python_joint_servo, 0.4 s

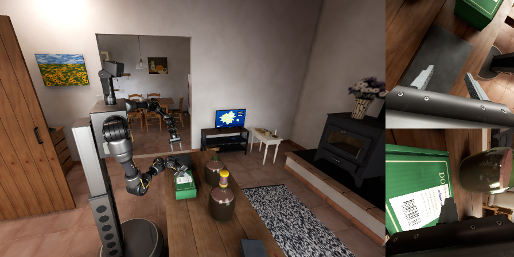R joints 6 1 -45 96 57 -57 -98, 511 -110 105, 67 -7 -74, 74 -7 67, 0. L joints 83 40 -124 90 -32 8 56, 525 248 152, 4 -40 -92, -100 -10 0, 75. Torso joints 910. Base. Camera 140 -1095 930, 35 86 -37, 92 -38 0
right.servo_j([0.103, 0.014, -0.782, 1.672, 1.000, -1.001, -1.718])
right.gripper.move(0.000)
left.servo_j([1.456, 0.693, -2.173, 1.569, -0.550, 0.143, 0.981])
left.gripper.move(0.075)
torso.move(0.910)
base.move(0.000, 0.000, 0.000)

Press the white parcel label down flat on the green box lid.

right.servo_j([0.092, 0.013, -0.747, 1.614, 0.889, -0.965, -1.626])
left.servo_j([1.454, 0.690, -2.173, 1.561, -0.550, 0.148, 0.979])
